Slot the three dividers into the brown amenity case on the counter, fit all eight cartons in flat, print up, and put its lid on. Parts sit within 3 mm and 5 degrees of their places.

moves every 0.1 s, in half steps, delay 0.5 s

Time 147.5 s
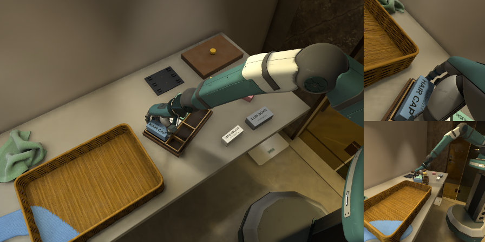C557 R479702377491599488418500558058t515497624i515596625m506544567e569591343

R500518500
R500512500
hold
hold
hold
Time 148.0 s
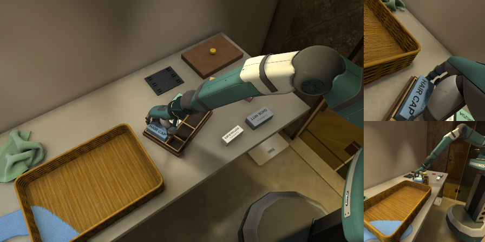C557 R479705377491599488418500558058t515497624i515596625m506544567e568593344

Rt501503501i500497501
Rt500501500i500499500
Rt500498500i500502500
Rt500496500i500504500
Rt500491498i500509498m500500502
Rm500500505
Rt500496499m500500506
Ri500502499m500500505
hold
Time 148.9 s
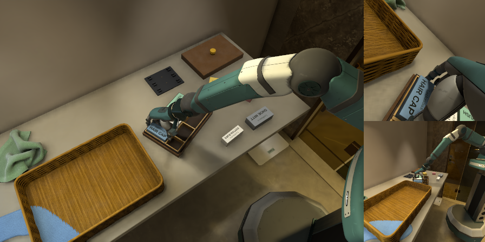C557 R479707377491599488418500558060t515496624i515597625m506544567e568595344

Rm500500502
hold
hold
hold
hold
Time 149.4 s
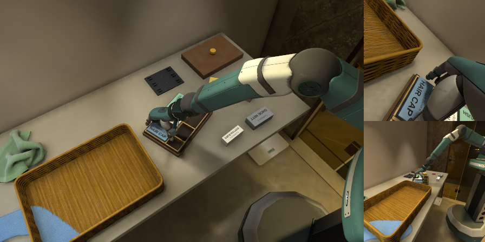C557 R479707377491599488418500558071t515487623i515603625m506544572e568595344

hold
hold
R497500501
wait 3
R510476499t500511501i500489500
R525456500503498499500
R564460499506494497500t500514501
R605486497510490494500t500512500i500491499
R627500493513490493500t500513500i500488500
